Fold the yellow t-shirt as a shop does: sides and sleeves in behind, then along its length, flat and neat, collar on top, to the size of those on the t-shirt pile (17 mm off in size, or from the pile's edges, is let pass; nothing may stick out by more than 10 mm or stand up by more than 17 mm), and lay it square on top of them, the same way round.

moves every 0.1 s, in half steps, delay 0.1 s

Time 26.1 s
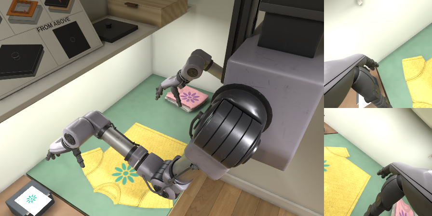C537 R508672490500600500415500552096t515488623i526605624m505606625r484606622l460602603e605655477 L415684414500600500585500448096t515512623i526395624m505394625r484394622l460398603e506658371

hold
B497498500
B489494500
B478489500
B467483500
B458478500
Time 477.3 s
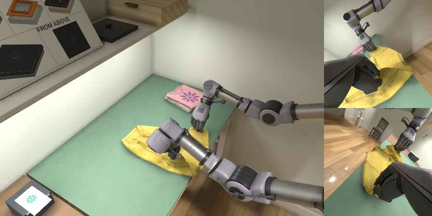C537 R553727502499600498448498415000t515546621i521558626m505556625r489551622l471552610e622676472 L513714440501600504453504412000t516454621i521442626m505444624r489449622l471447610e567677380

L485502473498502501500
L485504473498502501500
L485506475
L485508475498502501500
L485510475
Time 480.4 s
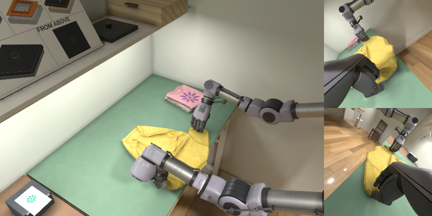C537 R554729504497600496448495415014t515532625i522560625m505561625r488560622l469561610e623675474 L500727418500600501451500413015t515469625i522439626m505439626r488438622l469438610e559677368

R504500507t500499500m500501500r500502500 L500490500t500500499i500499500m500499500r500499500l500499500
R504500507t500495500i501505500m500504500r500505500l499505500 L500486500t500504500i500496500m500496500r500496500l499496500
R504498507498500501500t500493500i501507500m500507500r499507500l499507500 L500484500t500501500i500499500m500499500r500499500l500499500
R505496506t500490500i501510500m500512500r499509500l498509500 L500486500t500504500i500496500m500496500r500496500l499496500
R503494505498502501500t500491500i501509500m500510500r499509500l498508500 L500490500t500501500i500499500m500499500r500499500l500499500
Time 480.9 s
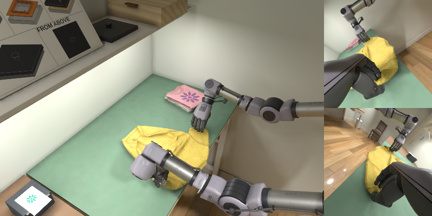C537 R555728506497600495448494415025t515527624i522566625m505567625r487567622l468568610e623674476 L500724418500600501451500413022t515471624i522435625m505435626r488435621l468433610e559677368

R501490502m500505500 L500486500502498499500t500505500i500496500m500496500r500496500l499496500
R501486502498504501500 L502480501505496497500t500501500i500499500m500499500r500499500l500499500
R501482502498504501500 L501474502506496495500t500504500i500496500m500496500r500496500l499496500
R502478501498506501500 L503474505506496495500t500501500i500499500m500499500r500499500l500499500
R500474500497508503500 L503480509507494496500t500504500i500496500m500496500r500496500l499496500
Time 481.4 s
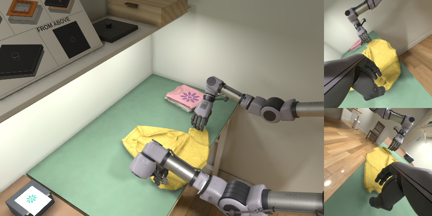C537 R556725507495600493446491416042t515518624i523575625m505576625r487576622l466576610e625675477 L500719418502600503453504412028t515475624i522431625m505431626r487431622l467430610e559678367

R502474501497508503500 L509492511507492496500t500501500i500499500m500499500r500499500l500499500
R502474499498508501500 L513498519507490496500t500504500i500496500m500496500r500496500l499496500
R502474494498510501500 L519500528507492498500t500501500i500499500m500499500r500499500l500499500
R501474490498510501500 L525502537507492498500t500505500i500496500m500496500r500496500l499496500
R503474488498512501500 L529502544507490498500t500501500i500499500m500499500r500499500l500499500
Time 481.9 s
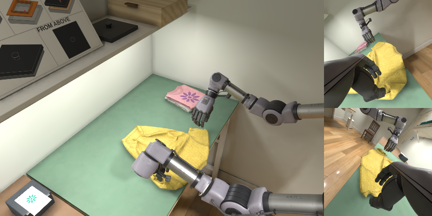C537 R556718506492599491440488421042t515518624i523575625m505576625r487576622l466576610e629680477 L503717423504599510460511409037t515479624i523427626m505427626r487427622l466426610e561681366

R502476488498512501500 L533504550505490497500t500504500i500496500m500496500r500496500l499497500
R500478485498512501500 L534502554505490497500t500501500i500499500m500499500r500499500l500500499
R500480487498512501500 L533502550505492497500t500504500i500496500m500496500r500496500l499496500
R502486488498510499500 L526502539504494499500t500501500i500499500m500499500r500499500l500499500
R500490492500506500500 L519502528502496501500t500504500i500496500m500496500r500496500l499496500
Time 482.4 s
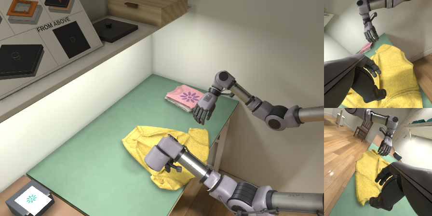C537 R556712503490599490432486428042t515518624i523575625m505576625r487576622l466576610e633685475 L511717436505599515468516407043t515482624i523424626m505424626r487424622l466424609e569686372

R499494496 L511502518502496501500t501507500i501494500m500494500r499494500l499495500
R499496498 L503500509t501510500i501491500m500491500r499491500l498491500
Lt500512500i501489500m500489500r499489500l498491499
Lt500510500i501491500m500491500r499490500l498492499
hold
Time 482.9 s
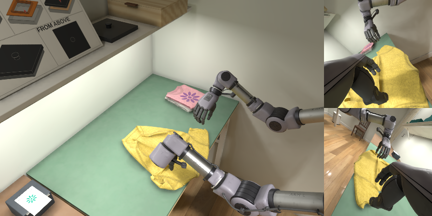C537 R556710501490599491430486430042t515518624i523575625m505576625r487576622l466576610e633687474 L514718440505598517471518406064t515492624i524414626m505414626r486414622l464413609e572687374

hold
L500504500i500499500m500498500l500499500
L498506499t500502500i500498500r500499500l500499500
L498512501
L494516505i500498500m500498500r500499500l500499500
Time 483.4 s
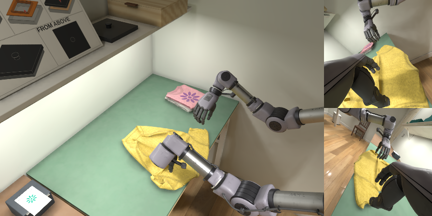C537 R556710501490599491430486430042t515518624i523575625m505576625r487576622l466576610e633687474 L514718440505598517471518406076t515499624i525408626m505407626r485407622l462408608e572687374

L494520505t500501500i500498500r500498500l500498499
L493522504t500502500m500498500r500498500
L493522504t500502500i500498500m500498500r500497500l499498499
L493520504t500502500
L493516502t500502500i500497500m500497500r500497500l500499500
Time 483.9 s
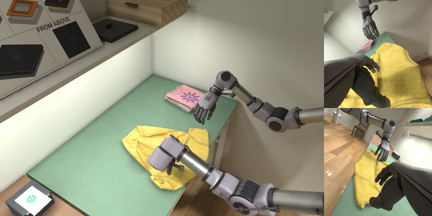C537 R556710501490599491430486430042t515518624i523575625m505576625r487576622l466576610e633687474 L512724442505598517471518406083t515502624i525405626m505405626r485404622l462406607e570686375

L492512498i500498500l500499500
L491508495t500502500i500498500r500498500l500498499
L490504493t500502500i500499500m500498500
L488502490r500499500
L487500488i500499500
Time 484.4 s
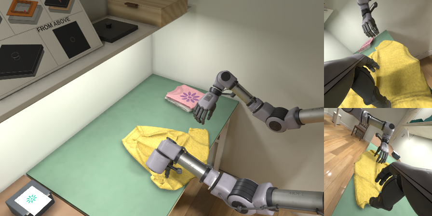C537 R556710501490599491430486430042t515518624i523575625m505576625r487576622l466576610e633687474 L510727441505598517471518406088t515505624i525402626m505402626r485402622l462405607e568684374

L486502485
L486500483
L487500481
L489500482
L489500482500498500500
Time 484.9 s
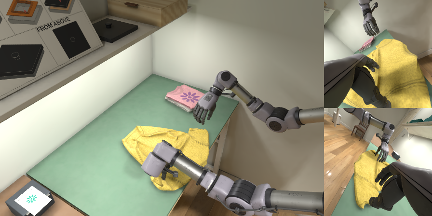C537 R556710501490599491430486430042t515518624i523575625m505576625r487576622l466576610e633687474 L506727437505598517471518406090t515505624i525401626m505401626r485401622l462406607e566683372

L487500480500496500500
L487502480
L487500480500496500500
L487500480
L489502480500498500500
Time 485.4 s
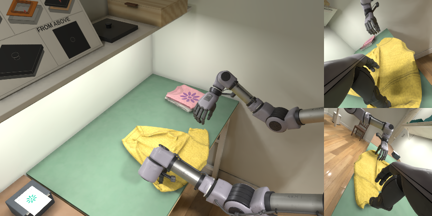C537 R556710501490599491430486430042t515518624i523575625m505576625r487576622l466576610e633687474 L503727432504598517473518405090t515505624i525401626m505401626r485401622l462406607e564684368

L489502480498498499500
L489500480500496500500
L490500478
L492502477500498500500t501502500
L492500479500498500500
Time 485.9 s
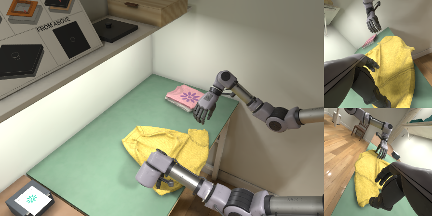C537 R556710501490599491430486430042t515518624i523575625m505576625r487576622l466576610e633687474 L500727426504598517476518405088t515504625i525401626m505401626r485401622l462406607e563685364

L490500478500498500500t501503500
L490502478500496500500
R500500500 L489502480
L489500480501498498500
L489500480500498500500t499502499
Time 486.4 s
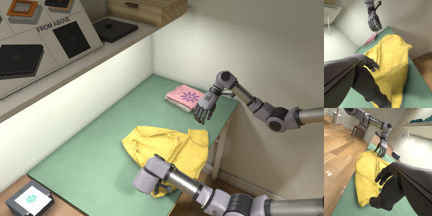C537 R556710501490599491430486430042t515518624i523575625m505576625r487576622l466576610e633686474 L497727420503598518478518404090t516506625i525401626m505401626r485401622l462406607e561686360

L489500480500496500500t499502499
L491502483
L492500485t499501499
L493498489t500499500
L496500493500498500500
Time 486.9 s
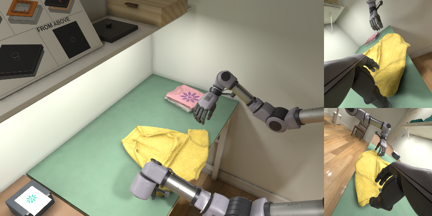C537 R556710501490599491430486430042t515518624i523575625m505576625r487576622l466576610e633686474 L495727416503598518480518404092t515507624i525401626m505401626r485401622l462406607e560686357

hold
hold
hold
hold
R500496500 L500494500
R500482500e502486501 L500482500e499484502
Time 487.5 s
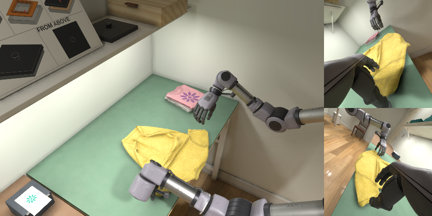C537 R556710501490599491430486430042t515518624i523575625m505576625r487576622l466576610e633686474 L494727415503598518481518403090t515506624i525401626m505401626r485401622l462405607e560686356

R500464500e502468501 L498466499e499466502
R499454502e500456500 L498454501e499456502
R500456500e500456500 L500454500e500456500
R500464500e502460499 L502462501e500458500
R500476500e502472499 L501476498e499468502
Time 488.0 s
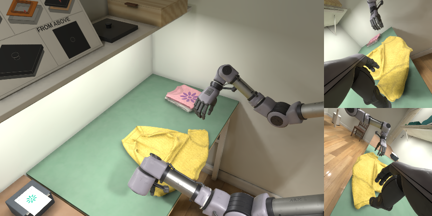C537 R556701502490599491430486430042t515518624i523575625m505576625r487576622l466576610e633678474 L494718415503598518481518403090t515506624i525401626m505401626r485401622l462405607e560678356

L500492500
hold
hold
hold
hold
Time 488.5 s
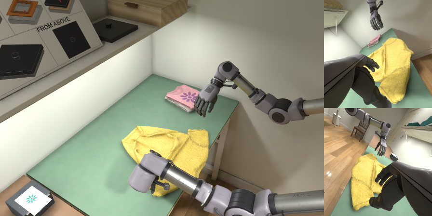C537 R556698501490599491430486430042t515518624i523575625m505576625r487576622l466576610e633674474 L494715415503598518481518403090t515506624i525401626m505401626r485401622l462405607e560674356

R499500496500502500500 L502498501t500498501
R500502494m500499500 L507498504t500497501i500501500m500501500r500501500l500499500
R498504487500502500500 L515498506t500498500i500499500m500499499r500502500
R497506482499504502500t500501500i500499500r500499500 L520496510500498500500t500493501i500503501m500501500r500504500l500501501
R495508474498506501500 L525494514t500501500i500501500r500501500l500501500
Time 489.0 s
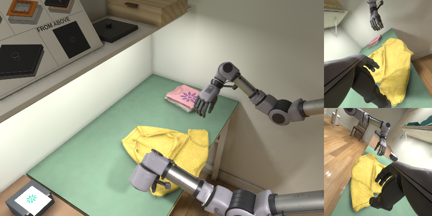C537 R556698500490599491429486431042t515518624i523575625m505575625r487576622l466576610e633676473 L496714416503598518481518404088t515504625i525401626m505401626r485402622l462405607e561675356

R495512469498506499500m500499500l500499500 L532494518498498499500t500499500i500505500m500504500r500503500l501503501
R492512464500506500500t500503500r500499500 L537492522498498499500t500499499i499506499m500504500r500504500l501504501
R491512462499508502500t500508499i500497500m500498500r500499500 L539492524500496500500t500495499i499509499m500505499r501506500l501503501
R491512460499508502500t500501500i500501500m500499500l500499500 L543492523t500493500i499509500m500507500l501503500
R491514460498508501500t500504500i500498500m500498500r500499500l500499500 L543492523500498500500t500491500i500504500m500509500r500505500l501503500
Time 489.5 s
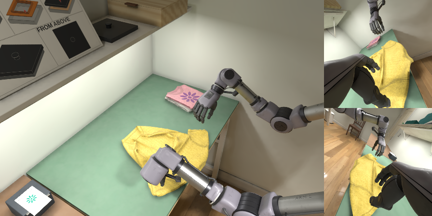C537 R553701490488599490424485436035t515523624i523573625m505573625r487574622l466575610e634683464 L506712421502598517484517403076t515499625i524410625m505406625r485409622l464414610e571683359

R489512459498506501500t500497500i500500501m500499500 L541490525500498500500t500490500i500504500m500511500r500505500l500502499
R491512460500508500500t500499500i500499500r500498500 L541492525t500491500i500504500m500505500r501506500l500501499
R491514460500508500500t500498500i500499500l500499500 L541492525498496499500t500492500i500505500m500505500r501507500l501503498
R491514460499506502500l500498500 L541492523t500497500i499506500m500505500l500501499
R492512462499506502500i500499500 L539490522501498498500t500497500r500505500l501503500
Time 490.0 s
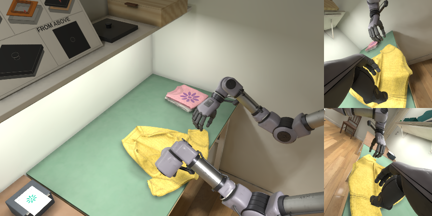C537 R551705481487599490421484441035t515522624i523573625m505572625r487573622l466574610e634687455 L516710427502599517486517402056t515487625i524417625m505416625r486416622l465419610e578687363

R493510467499506502500m500499500 L536492519501498498500t500497500i500505500m500505500r500505500l501505500
R494508471500506500500 L528494517500498500500i500505500m500505500r500505500l501505500
R496506480500504500500 L521496513t500496500i500505500m500505500r500505500l501504500
R496504486 L514496508t500496500i500505500m500505500r500505500l501504500
R497502491500502500500 L508498507t500496500i500504500m500504500r500505500
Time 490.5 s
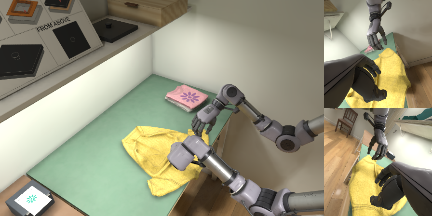C537 R550707472486599491418483446035t515522624i523572625m505571625r487572622l467572610e634689446 L524708432502599517488517402043t515483625i523425625m505425625r487424622l466425609e586689368

Lt500496499m500501500
L502500501t500489498i500506499m500503499
L500500500500498500500t500499500i500501500m500501500
L500500500
hold
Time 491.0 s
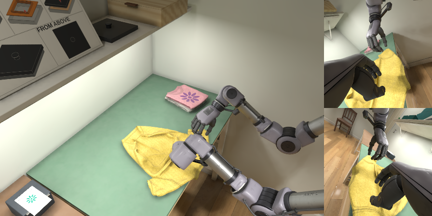C537 R549707471485598491417483446035t515522624i523572625m505571625r487572622l467572610e634690444 L526708433502599517488517402028t515473624i522431625m505429625r487428622l467428609e588690369

R500500500
Li500499500 B506500500
B517501500
B530502500
B542502500
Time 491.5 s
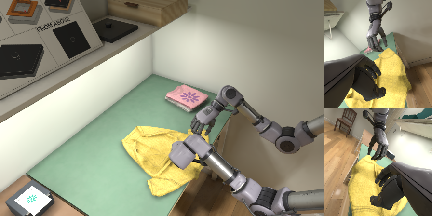C537 R547708472486599491417483446035t515522624i523572625m505571625r487572622l467572610e631690446 L524708434502599517489517402034t515478625i523429625m505429625r487428622l467428609e585690371

B551502500
B557503500
B562504500
B565504500
B564503500
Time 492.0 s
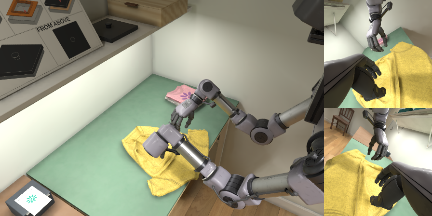C537 R522708486486599491417483446035t515522624i523572625m505571625r487572622l467572610e607690459 L499708447502599517489517402034t515478625i523429625m505429625r487428622l467428609e561690384

B562503500
B558503500
B550502500
B540502500
B528502500
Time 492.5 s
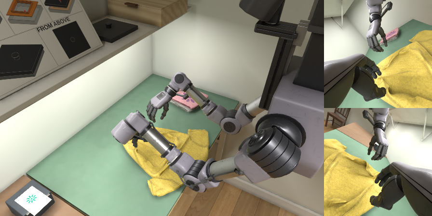C537 R493707502485598491417483446035t515522624i523572625m505571625r487572622l467572610e578690474 L470708463502599517489517402034t515478625i523429625m505429625r487428622l467428609e532690399

B516501500
hold
hold
hold
hold
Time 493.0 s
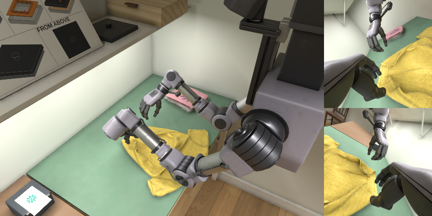C537 R487708505486599491417483446035t515522624i523572625m505571625r487572622l467572610e572690478 L464708466502599517489517402034t515478625i523429625m505429625r487428622l467428609e526690403

hold
hold
hold
R503500503 L501500502500502500500
R506500508t500499500i500501500m500502500r500501500l500501500 L505502506i500499500m500499500r500499500l500499500
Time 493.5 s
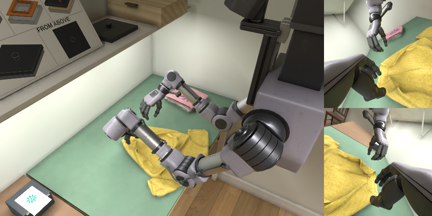C537 R487708505485599491417483446035t515522624i523572625m505571625r487572622l467572610e572690478 L464708466502599517489517402034t515478625i523429625m505429625r487428622l467428609e526690403

R512498516 L512504510502506499500
R518498522499498502500t500498500i500502500m500502500r500502500l500502500 L518506516504508499500t500501500i500499500m500498500l500498500
R523498528t500498500i500502500m500502500r500502500l500502500 L521508521504512499500i500499500r500499500
R528500533498498501500 L526510524504514499500t500502500
R530498534t500497500i500503500m500503500r500503500l499503500 L528512525506514500500i500499500m500499500r500498500l500499500
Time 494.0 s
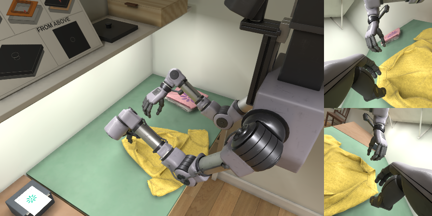C537 R491707510485598491418482446038t515520624i523573625m505574625r487574622l466574610e575691483 L467709470503598519483519403036t515478625i523428625m505427625r487427622l466427609e527689405

R530498534t500498500i500502500m500501500r500501500l500502500 L528514525507514498500i500499500r500499500
R528498533498500501500t500497500i500503500m500503500r500503500l499503500 L526516524505514497500t500502500i500498500m500498500r500498500l500498500
R526498533498498501500t500499500i500501500m500501500r500501500l500501500 L522516523504512499500t500501500i500499500m500499500r500499500l500499500
R524498530499498502500t500497500i500503500m500503500r500503500l499503500 L519518520502512499500t500502500i500498500m500498500r500498500l500498500
R522498525t500498500i500501500m500501500r500501500l500501500 L516520515502510499500i500499500m500499500r500499500
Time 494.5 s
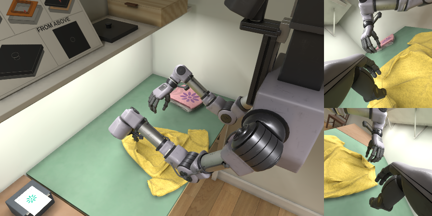C537 R498707519484598489419480445045t515517624i523577625m505577625r487577622l466577610e583691493 L474713477507597523471524408040t515480625i523426625m505425625r487425622l466425609e530689408

R514498517t500497500i500502500m500502500r500502500l500502500 L513518512502508499500t500502500i500498500m500498500r500498500l500498500
R507500511 L510520509502506501500i500499500m500499500r500499500
R503500505t500499500 L506522508500506500500t500502500i500499500m500499500r500499500
R501500502 L505528506500504500500i500499500r500499500l500499500
L503530505500504500500m500499500
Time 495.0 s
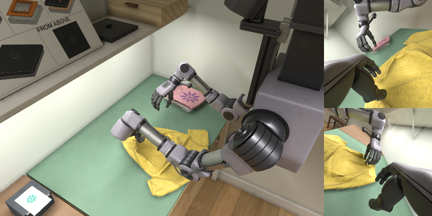C537 R502706523483598489419480445050t515514624i523579625m505579625r486579622l465579610e587691497 L478719480510597524464526410044t515482625i523424625m505424625r487423622l466423609e530688409

L503532503t500501500i500499500r500499500l500499500
L501526502500502500500t500501500i500499500m500499500r500499500l500499500
L500522500i500499500m500499500r500499500l500499500
L496512501t500503500i500498500m500498500r500497500l499498500
L489504501t500501500i500499500m500499500r500499500l500499500
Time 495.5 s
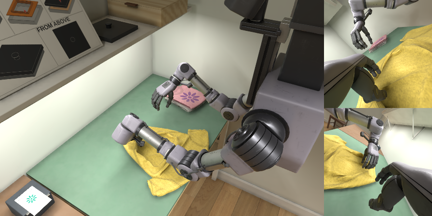C537 R502706523483598489419480445050t515514624i523579625m505579625r486579622l465579610e587691498 L478726481511597523462526411047t515484625i523422625m505422625r486422622l465422610e530688409

L479500502499498502500t500504500i500496500m500496500r500496500l499496500
L471498500498496501500t500501500i500499500m500499500r500499500l500499500
L471500500498494501500t500504500i500496500m500496500r500496500l499496500
L471500500498494501500t500501500i500499500m500499500r500499500l500499500
L473500498498494501500t500504500i500496500m500496500r500496500l499496500
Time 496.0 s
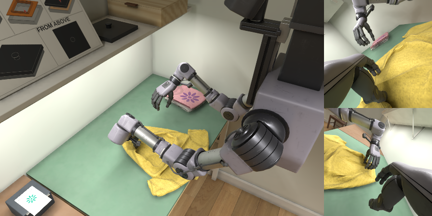C537 R502706523483598489419480445050t515514624i523579625m505579625r486579622l465579610e587691497 L472726481509597523464524410053t515487625i524420625m505419625r486419622l465419610e525686409

L473498498498492501500t500501500i500499500m500499500r500499500l500499500
L471500498498492501500t500505500i500496500m500496500r500496500l499497500
L471500498498492501500t500502500i500499500m500499500r500499500l500499500
L471500498498490501500t500505500i500496500m500496500r500496500l499496500
L472500496498490501500t500502500i500498500m500498500r500499500l500499500
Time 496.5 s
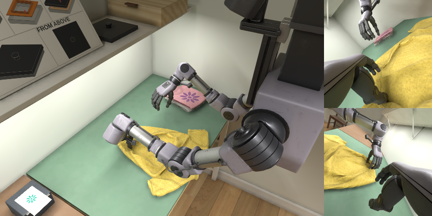C537 R502706523483598489419480445050t515514624i523579625m505579625r486579622l465579610e587691497 L465726481507598521470522407061t515491625i524415626m505415625r486415622l464414610e520683409

L472500496498492501500t500505500i500495500m500495500r500495500l500499500
L472500496498492501500t500502500i500498500m500498500r500498500l500499500
L470500495498492501500t500505500i500495500m500495500r500495500l499496499
L471500493498490501500t500502500i500498500m500498500r500498500l499497499
L471500493498490501500t500505500i500495500m500495500r500495500l499496498
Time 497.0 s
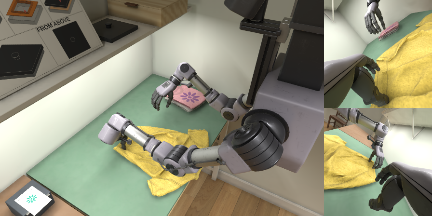C537 R502706523483598489419480445050t515514624i523579625m505579625r486579622l465579610e587691497 L457727479505598519477519405070t515495625i524411626m505411625r485411622l463411609e516681409

L471502493498492499500t500503500i500498500m500498500r500498500l500498499
L471500493498492499500t500505500i500495500m500495500r500495500l499496498
L471498493499492502500t500503500i500498500m500498500r500498500l500498499
L471500491499492502500t500504500i500496500m500496500r500496500l499497499
L471500491500492500500
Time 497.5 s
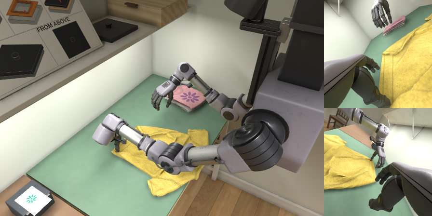C537 R502706523483598489419480445050t515514624i523579625m505579625r486579622l465579610e587691497 L449727478503598517485518403082t515502625i525405626m505405625r485405622l462406607e511677408

L471500491500492500500t500503500i500497500m500497500r500497500l500498499
L470500489500492500500m500498500l500499499
L470500489500494500500
L470500487500494500500t500502500i500499500m500499500r500499500
L472500488500494500500l500499500
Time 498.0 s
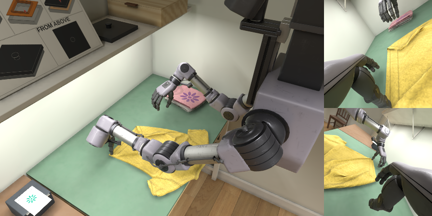C537 R502706523483598489419480445050t515514624i523579625m505579625r486579622l465579610e587691498 L441727475502598517492517402088t515504625i525402626m505402625r485402622l462404606e506673407

L476500489500494500500
L479500492t500499500
L483498495499496502500
R500500500 L489500495
L495500496
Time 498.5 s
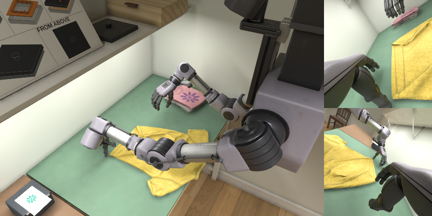C537 R502706523483598489419480445050t515514624i523579625m505579625r486579622l465579610e587691497 L435727472501598517497517402090t515505625i525401626m505401625r485401622l461403606e502669406

hold
hold
hold
hold
R497500495499498502500
R495500490t500501500m500499500 L500496500i500501500m500501500l500499499
